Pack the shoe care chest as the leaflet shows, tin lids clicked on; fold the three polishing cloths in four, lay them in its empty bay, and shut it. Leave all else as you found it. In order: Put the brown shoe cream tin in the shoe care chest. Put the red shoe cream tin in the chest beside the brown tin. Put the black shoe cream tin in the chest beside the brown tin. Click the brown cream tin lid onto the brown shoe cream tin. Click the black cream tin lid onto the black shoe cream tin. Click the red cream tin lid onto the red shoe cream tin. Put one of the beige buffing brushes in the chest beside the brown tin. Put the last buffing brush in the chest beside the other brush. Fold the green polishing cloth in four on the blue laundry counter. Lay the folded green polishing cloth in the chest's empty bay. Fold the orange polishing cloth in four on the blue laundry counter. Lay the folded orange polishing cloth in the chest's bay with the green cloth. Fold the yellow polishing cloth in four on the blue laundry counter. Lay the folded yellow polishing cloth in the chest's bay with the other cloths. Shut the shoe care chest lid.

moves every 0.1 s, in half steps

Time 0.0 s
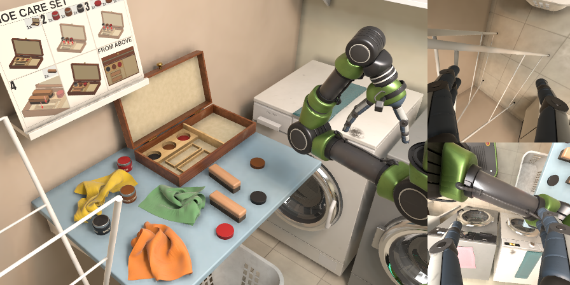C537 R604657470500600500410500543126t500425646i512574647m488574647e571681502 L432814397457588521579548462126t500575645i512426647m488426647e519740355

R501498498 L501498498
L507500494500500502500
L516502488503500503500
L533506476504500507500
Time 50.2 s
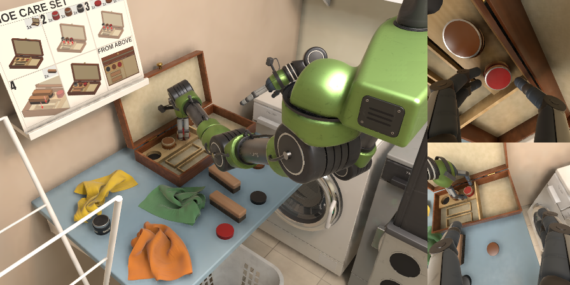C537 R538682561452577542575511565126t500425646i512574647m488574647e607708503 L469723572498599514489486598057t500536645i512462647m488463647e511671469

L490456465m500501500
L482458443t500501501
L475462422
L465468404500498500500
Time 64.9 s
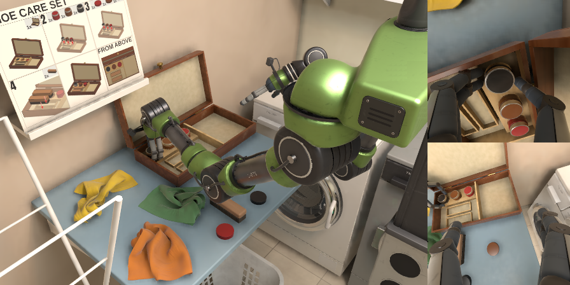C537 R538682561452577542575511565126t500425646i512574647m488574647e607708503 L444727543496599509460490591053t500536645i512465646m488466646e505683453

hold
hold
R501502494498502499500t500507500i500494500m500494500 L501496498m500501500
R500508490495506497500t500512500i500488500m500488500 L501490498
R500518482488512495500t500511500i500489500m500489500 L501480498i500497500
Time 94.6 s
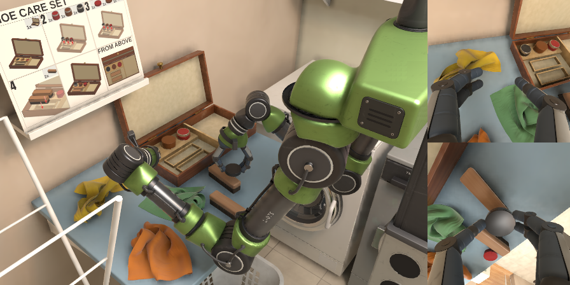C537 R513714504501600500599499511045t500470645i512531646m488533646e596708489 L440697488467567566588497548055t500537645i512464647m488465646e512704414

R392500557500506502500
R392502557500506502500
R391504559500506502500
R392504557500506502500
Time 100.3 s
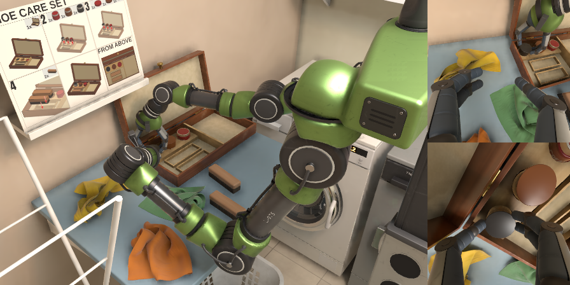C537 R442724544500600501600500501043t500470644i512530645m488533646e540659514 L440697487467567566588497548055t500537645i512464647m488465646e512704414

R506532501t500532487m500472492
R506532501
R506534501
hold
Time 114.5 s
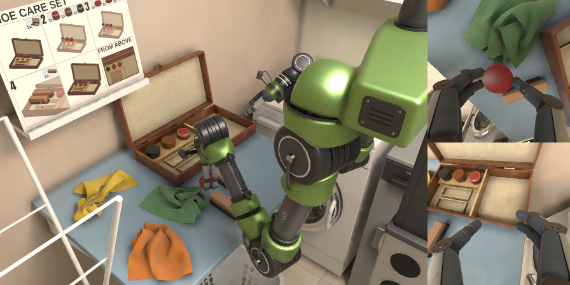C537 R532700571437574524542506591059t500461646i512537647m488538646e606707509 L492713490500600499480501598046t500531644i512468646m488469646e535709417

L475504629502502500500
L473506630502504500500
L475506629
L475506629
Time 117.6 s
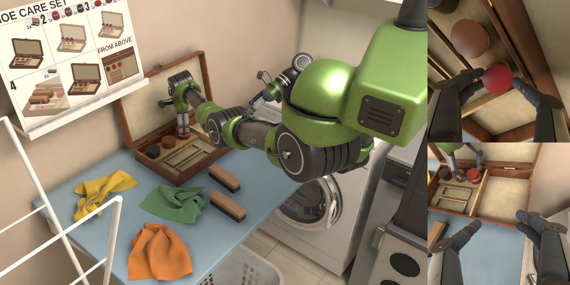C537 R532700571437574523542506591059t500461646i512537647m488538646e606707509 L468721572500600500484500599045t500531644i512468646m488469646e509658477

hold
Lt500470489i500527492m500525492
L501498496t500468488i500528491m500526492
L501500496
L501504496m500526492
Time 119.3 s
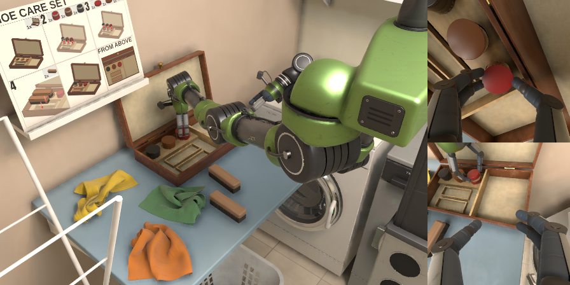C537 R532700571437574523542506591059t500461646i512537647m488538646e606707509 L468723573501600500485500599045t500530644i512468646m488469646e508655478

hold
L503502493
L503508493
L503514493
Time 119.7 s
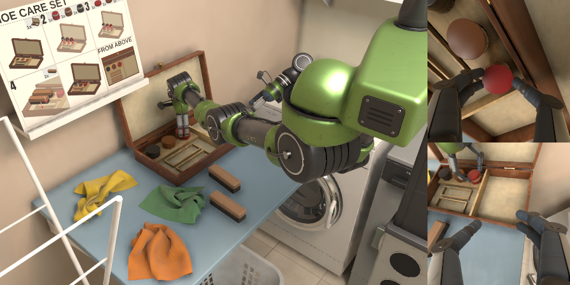C537 R532700571437574523542506591059t500461646i512537647m488538646e606707509 L468723573501600500485500599045t500530644i512468646m488469646e508655478

L503516493
L503522493
L503526493
L503528493
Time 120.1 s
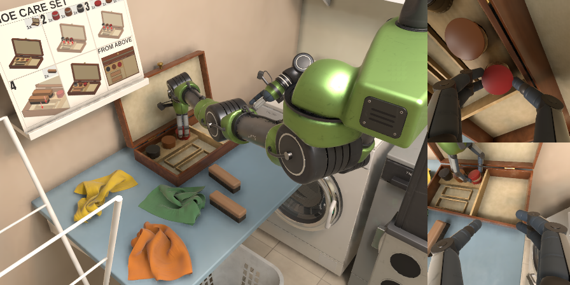C537 R532699570437574524542506591059t500461646i512537647m488538646e606707509 L468724573501600501485500599045t500530644i512467646m488469645e508653479

L502530491
L502532491
L502534491
hold
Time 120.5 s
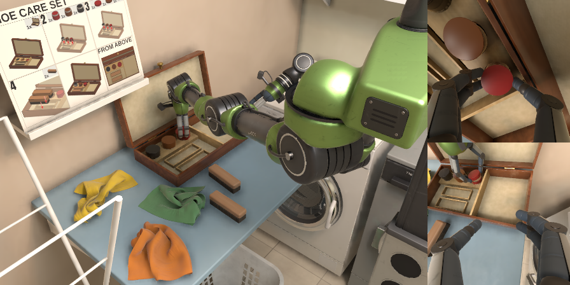C537 R532699570437574524542506591059t500461646i512537647m488538646e606707509 L468724573501600500485500599045t500529644i512467646m488468645e507649480

L504534491
hold
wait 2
L502528491
L502524489
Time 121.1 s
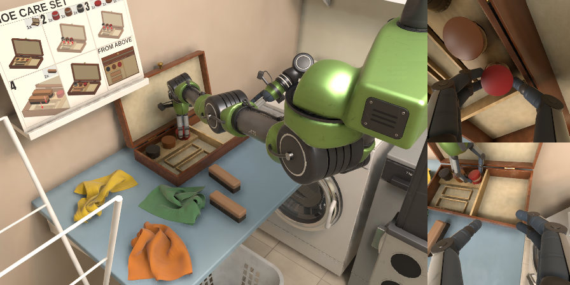C537 R532699570437574524542506591059t500461646i512537647m488538646e606707509 L468724573501600500485500599045t500529644i512467645m488468645e507647480

L504516489
L504508489
L504502491499500502500
L504496491497500505500
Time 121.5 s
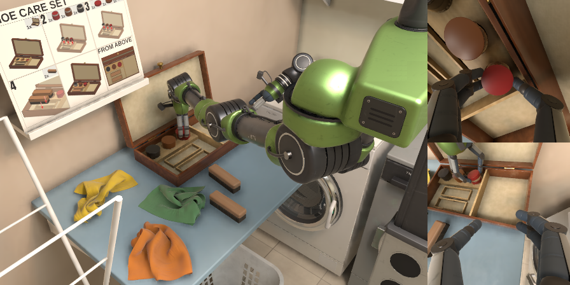C537 R532700571437574523542506591059t500461646i512537647m488538646e606707509 L468724573501600500485500599045t500530644i512467645m488469645e508654478

L506492490496500511500
L508488490496500517500
L509484494495500522500
L507482496495500524500
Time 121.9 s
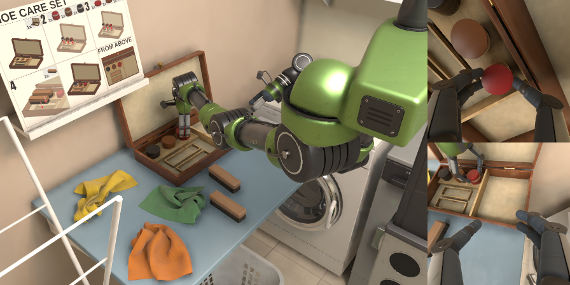C537 R532700571437574523542506591059t500461646i512537647m488538646e606707509 L469723572492600497485502599045t500530644i512467646m488469646e511660477

L505484497495500522500
L505488497496500517500
hold
L501496496499500506500
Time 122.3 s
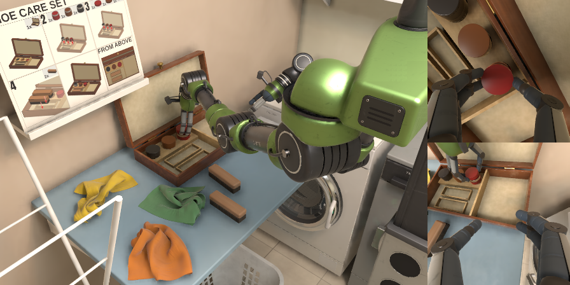C537 R532700571437574523542506591059t500461646i512537647m488538646e606707509 L469721572482598494485503599045t500530644i512467646m488469646e515662477

hold
hold
Lt500468488i500528493
hold
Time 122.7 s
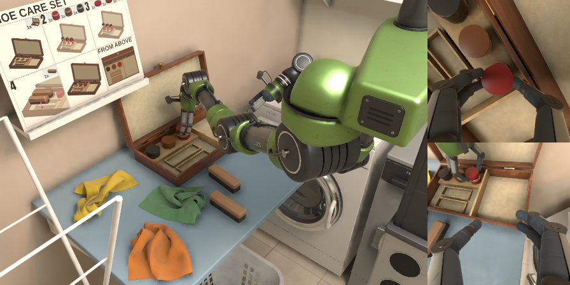C537 R532700571437574523542506591059t500461646i512537647m488538646e606707509 L469721572481598495485502599045t500530644i512467646m488469646e515662477

hold
hold
hold
hold
L501500498500500498500
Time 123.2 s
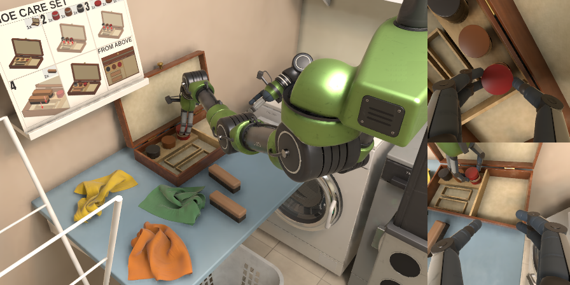C537 R532700571437574523542506591059t500461646i512537647m488538646e606707509 L469721572481598495485502599045t500530644i512467646m488469646e515662477

L501502498
L501504498
L501504498500500498500
L501504498
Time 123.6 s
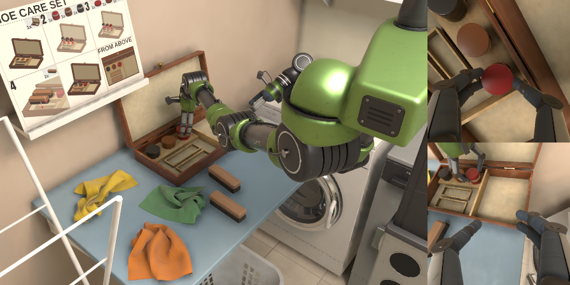C537 R532700571437574523542506591059t500461646i512537647m488538646e606707509 L469722572482598494485503599045t500530644i512467646m488469646e515661478

L500504498
hold
L501502496
L501502496
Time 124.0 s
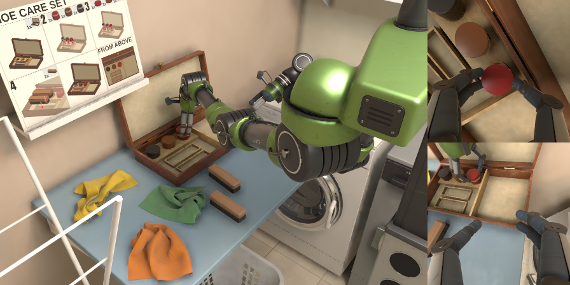C537 R532700571437574523542506591059t500461646i512537647m488538646e606707509 L469722572482598494485503599045t500530644i512467646m488469646e514660478

L501504496
L501504496
L501504496
hold
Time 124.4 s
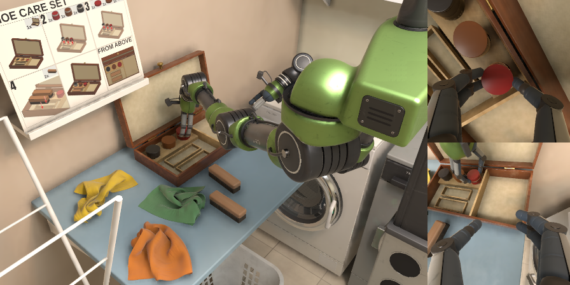C537 R532700571437574523542506591059t500461646i512537647m488538646e606707509 L469723573482598494485503599045t500530644i512467646m488469646e514660478

L501504496
L501504496
hold
hold
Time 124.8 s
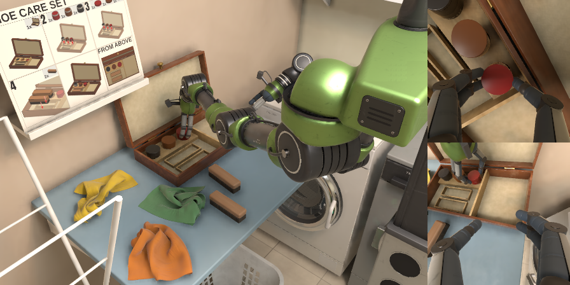C537 R532700571437574523542506591059t500461646i512537647m488538646e606707509 L469724573482598494485503599045t500530644i512467646m488469646e514659478

L501500496
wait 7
L501504494
L501508494
L501514494
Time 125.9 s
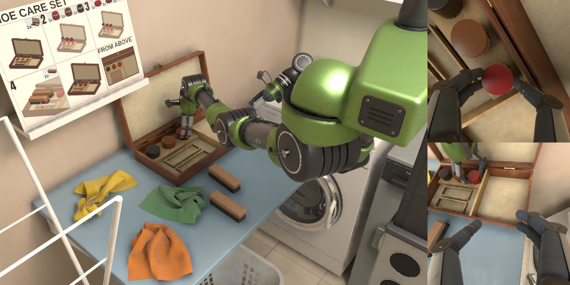C537 R532699571437574524542506591059t500461646i512537647m488538646e606707509 L469725573482598494485503599045t500530644i512467646m488469646e514659478

L501520496
L501524494
L501528494
L501530494
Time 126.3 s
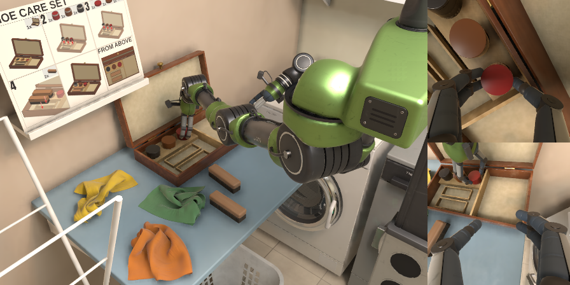C537 R532699570437574524542506591059t500461646i512537647m488538646e606707509 L469725573482598494485503599045t500529644i512467646m488468646e514657479

L501532494
L503532493
L503534493
hold
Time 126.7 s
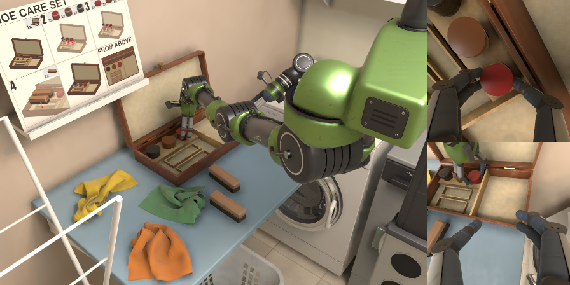C537 R532699570437574524542506591059t500461646i512537647m488538646e606707509 L469726573482598494485503599044t500529643i512466646m488469646e514655480

L500530492
hold
hold
hold
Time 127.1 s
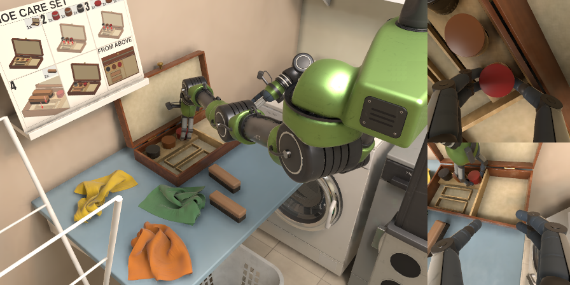C537 R532699571437574524542506591059t500461646i512537647m488538646e606707509 L470727573482598493485504599042t500528643i512466646m488470645e514655480

L499520494
hold
hold
hold
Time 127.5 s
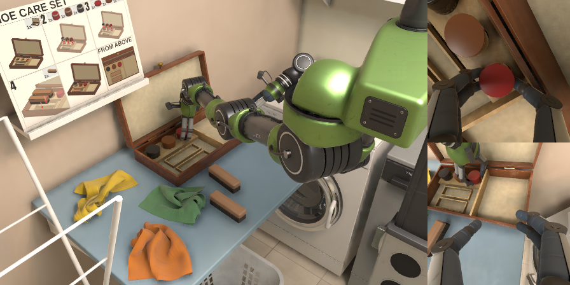C537 R532699571437574524542506591059t500461646i512537647m488538646e606707509 L470727573483598493485504599042t500528643i512466646m488470645e513653481

L500518492
L500514492
L500508492
L498504492
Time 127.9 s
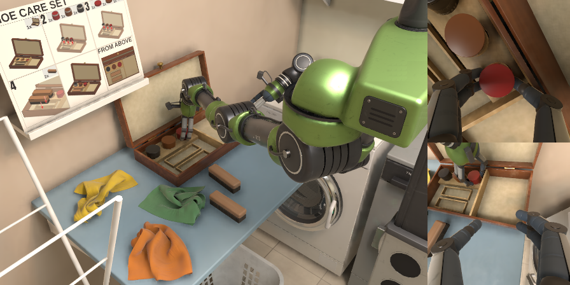C537 R532700571437574523542506591059t500461646i512537647m488538646e606707509 L470727573483598493485504599042t500528643i512467646m488470645e514656480

L499500494
L499498494
hold
hold
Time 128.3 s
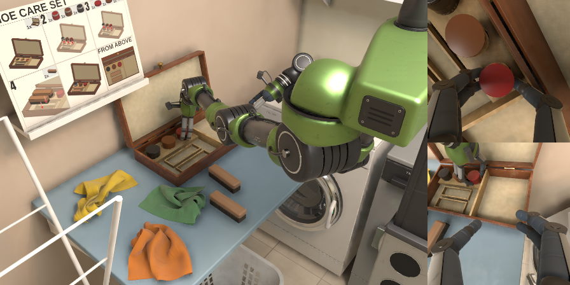C537 R532700571437574523542506591059t500461646i512537647m488538646e606707509 L470727573482598493485504599042t500528643i512466646m488470645e514657479

hold
Lt500485495i500515497m500513497
Lt500501500i500501500m500501500
Lt500501500i500499500m500499500
Lt500502500i500497500m500497500
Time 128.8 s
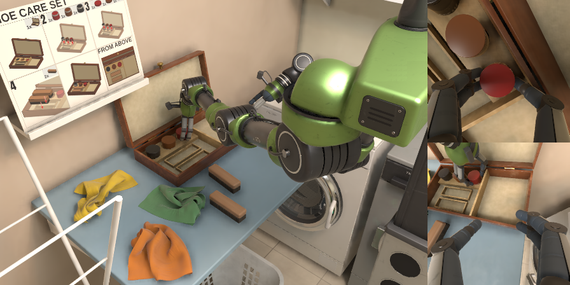C537 R532699571437574523542506591059t500461646i512537647m488538646e606707509 L469727573482598494484504599046t500531644i512465646m488470645e514658479

Lt500502500i500496500m500496500
Lt500505500i500495500m500495500
Lt500507501i500498500m500493501
Li500501500m500493502
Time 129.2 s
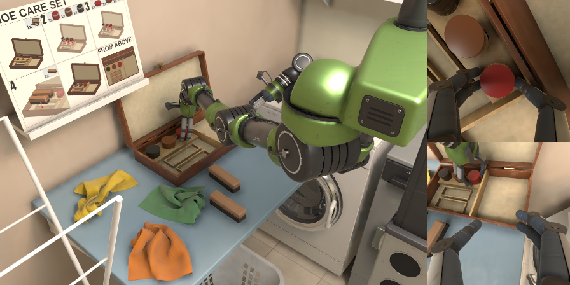C537 R532700571437574523542506591059t500461646i512537647m488538646e606707509 L469727573482598494484504599054t500534644i512461646m488466645e514658479

Lt500505502i500501500m500493502
L503500495t500505502
Lm500496501
Lt500504501m500498501
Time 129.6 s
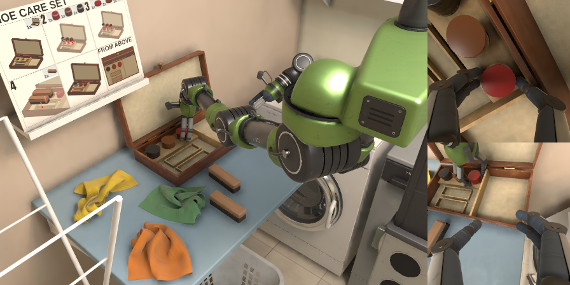C537 R532699571437574523541506591059t500461646i512537647m488538646e606707509 L469727572482598494485503599059t500537645i512462646m488460647e514658479

Lt500504501m500502500
Lm500503499
Lt500504500
Lt500504500
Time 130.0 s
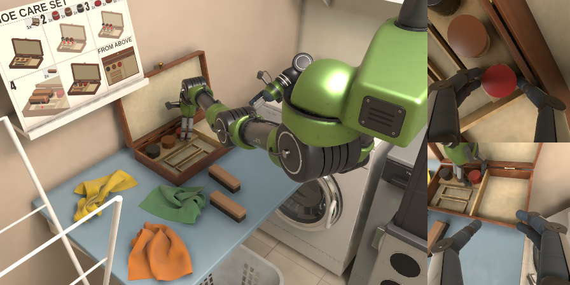C537 R532699571437574524542506591059t500461646i512537647m488538646e606707509 L469727573482598494485503599059t500539646i512462646m488462646e514659479

Lm500501500
hold
R500492498e499492502 L501494496e497480507
R500476498e499476502 L501480496e497464507
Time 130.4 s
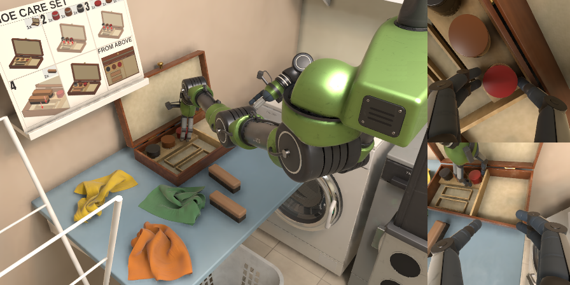C537 R532699571437574523542506591059t500461646i512537647m488538646e606707509 L469727572482598494485503599061t500540646i512462646m488463646e514658479

R500456498e499460502 L501458496e499450504
R501440496e497448505 L501438496e499444502
R501434496e497444507 L503430493t500501500e500444500
R501436496e497444505 L503434493t500499500e499440502
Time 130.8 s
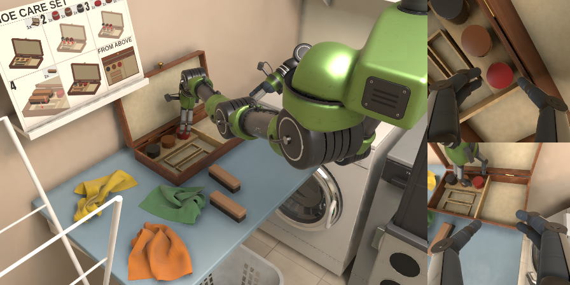C537 R532690571437574524542506591059t500461646i512537647m488538646e606699509 L469717573482598494485503599062t500542646i512462646m488463646e514651479

R501440496e497444505 L503440493t500497500e499438502
R499452496e500446498 L501452496e497432505
R500468498e501458496 L501468496e497440507
hold
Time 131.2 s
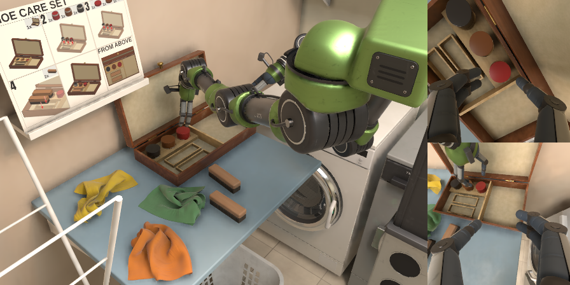C537 R532682571437574523541506591059t500461646i512537647m488538646e606690509 L469710573482598494485504599060t500539646i512462646m488463646e514642479

hold
hold
R495496497507496503500t500498500i500502500m500501500 L499494488502502501500
R491494496515494505500t500490500i500510500m500510500 L496492474503506503500
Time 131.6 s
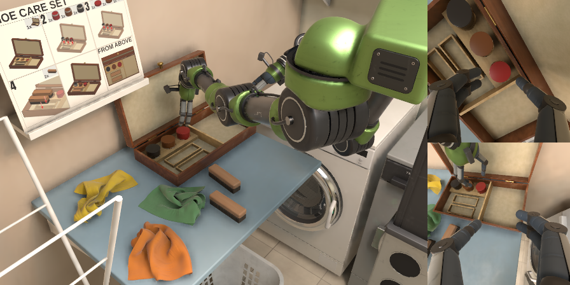C537 R532682571437574524541505591060t500461646i512538647m488538646e606689509 L469710572482598494485503599059t500539646i512462646m488463646e514641479

R481492496526488506500t500482500i500519500m500518500 L490492451508512506500
R475492498533486509500t500476500i500525500m500525500 L486490431513518509500
R469492501537482510500t500474499i500527499m500525500 L481490412516522515500
R467494502541482509500t500480500i500517500m500521500 L477488396518526516500
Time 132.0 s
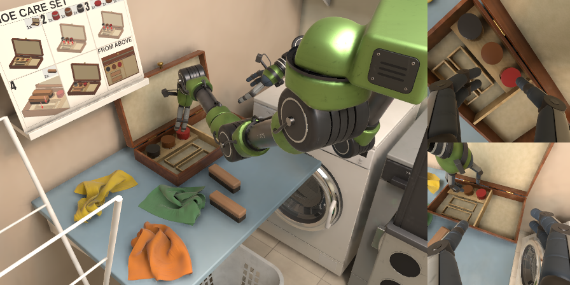C537 R527681572431565531533490594115t500433646i512566647m488566647e606690507 L467709562476597503495495600059t500539646i512462646m488463646e517660466

R467492502543480508500i500512499 L475486387519530518500
R467492498543480508500t500495500 L472484381519534520500
R468492495543478508500 L467484387517536521500
R468492493541478509500 L464484391515536519500
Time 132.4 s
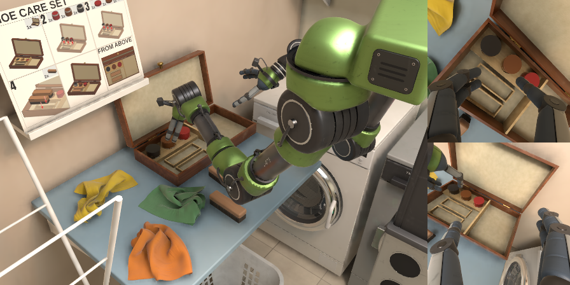C537 R521680572424553537523468592126t500425646i512574646m488575647e606690505 L462706543467592519516485598059t500539646i512462646m488463646e520678446

R469492491541478507500 L459482397511536520500
R471492490543478506500 L456482400509536520500
R472492486542476504500 L454482402507538521500
R474494484542476504500 L454482404507538521500
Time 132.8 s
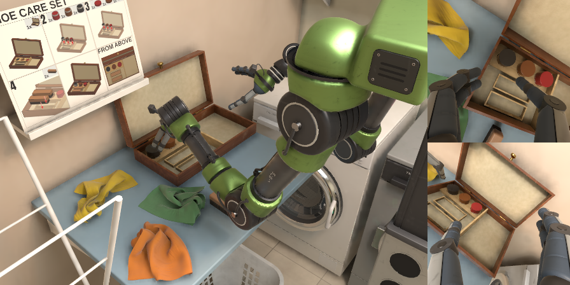C537 R516678570417541538512447584126t500425646i512574646m488574647e606691503 L454703527462587532538483591059t500539646i512462646m488463646e521685431

R475494481540476503500 L454482404507538521500
R475494479540476503500 L454482402507538521500
R476494479542474502500 L454480402507538521500
R478496476542474502500 L454482404507536521500
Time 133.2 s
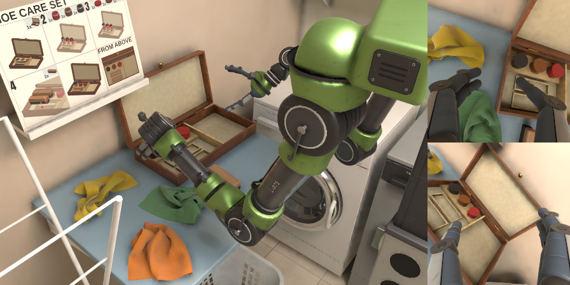C537 R512677567411531534502429570126t500425646i512574646m488574647e606691501 L446700511460580544559485580059t500539646i512462646m488463646e521688422

R479498474541474500500 L454482404507536521500
R479500472539474501500 L454482402507538521500
R481500472539474499500 L452480402507538521500
R481502472539472499500 L453480406507538521500
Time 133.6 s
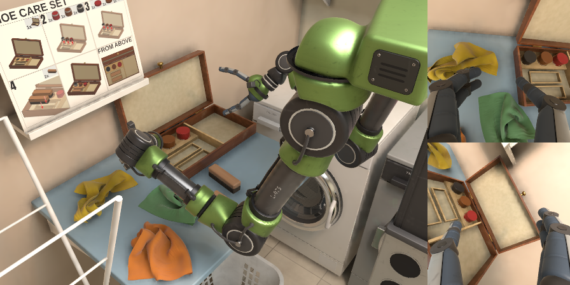C537 R508677563406523526493415552126t500425646i512574646m488574647e606692499 L439697496462573556576490564059t500539646i512462646m488463646e519688416

R482504469539472499500 L457482414507534519500
R484504469539472499500 L461484421506530517500
R486506466538472497500 L471488437505524513500
R487508464538472497500 L481492455502518510500
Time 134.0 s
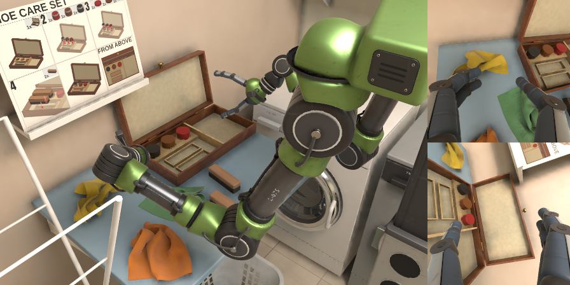C537 R505678557403520515485405529126t500425646i512574646m488574647e607692497 L432695483465568565587496550059t500539646i512462646m488463646e514687412

R487510462536470496500 L490494476
R486512460536470496500
R486512460536470496500 L501498496500500500500
R486514460536470496500
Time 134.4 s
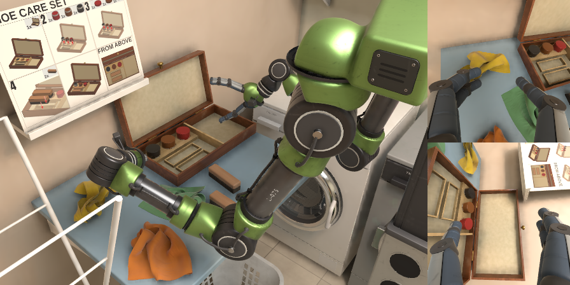C537 R502681550402520502480402506126t500425646i512574646m488574647e607692496 L431694481466567566588497547059t500539646i512462646m488463646e512687411

R486514458536468496500
R488516458535468494500 L502498500
R487518456535468494500
R488518458534468494500
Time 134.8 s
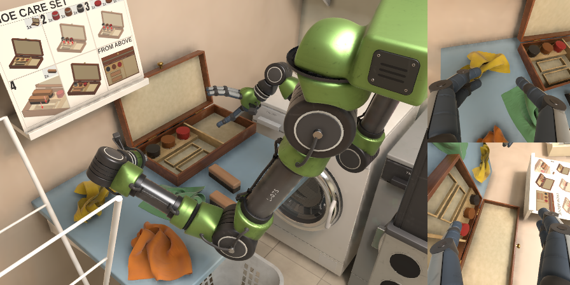C537 R500684543404524489478404481126t500425646i512574646m488574647e607692494 L431694481466567566588497548059t500539646i512462646m488463646e512687411

R492514467526476496500
R497506480
hold
R501498498500498500500
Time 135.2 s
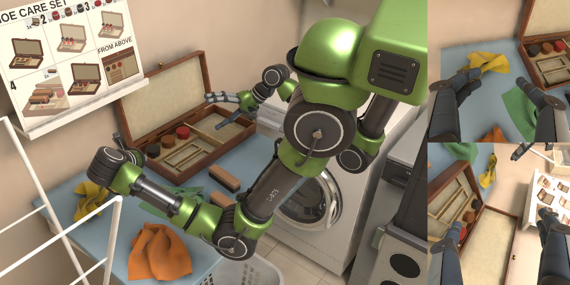C537 R499685540405527483479407471126t500425646i512574646m488574647e607692494 L431694481466567566588497548059t500539646i512462646m488463646e512687411

hold
hold
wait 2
L502498501
L503498503
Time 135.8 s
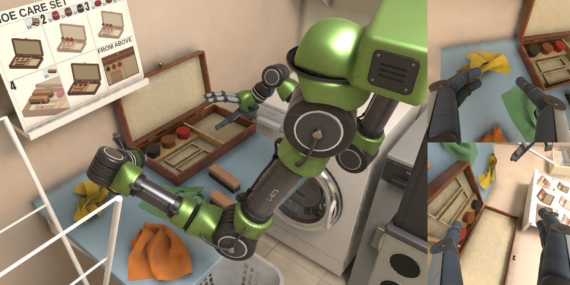C537 R499685540405527483479406472126t500425646i512574646m488574647e606692494 L431694481466567566588497548059t500539646i512462646m488463646e512687411

hold
hold
hold
R498506484512490497500
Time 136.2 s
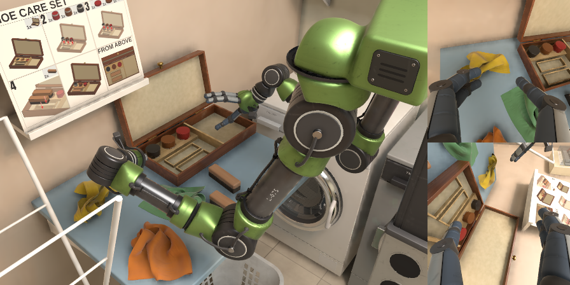C537 R499685540405527483479406472126t500425646i512574646m488574647e606692494 L431694482466567566588497548059t500539646i512462646m488463646e512687411

R495514470522478497500
R494520458532470495500
R494522456534466494500
R496524456533466492500
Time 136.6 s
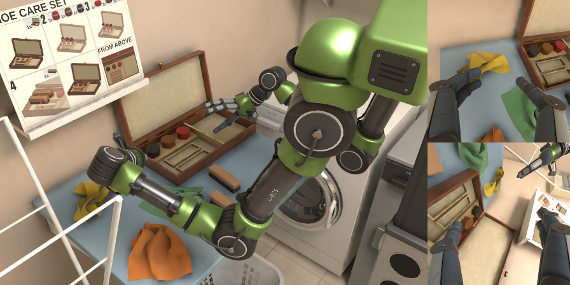C537 R497689533410534472482414453126t500425646i512574646m488574647e606692493 L431694482466567566588497548059t500539646i512462646m488463646e512687411

R496524458533466492500
R499526459533466492500
R500526459533466492500
R503528460533466490500
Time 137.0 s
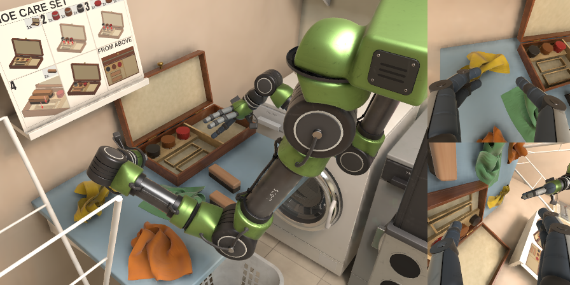C537 R497693526418544463490425434126t500425646i512574646m488574647e606692492 L431694482466567566588497548059t500539646i512462646m488463646e512687411

R503526462533466490500
R504528466533466490500
R505528468531466491500
R507528470531466491500
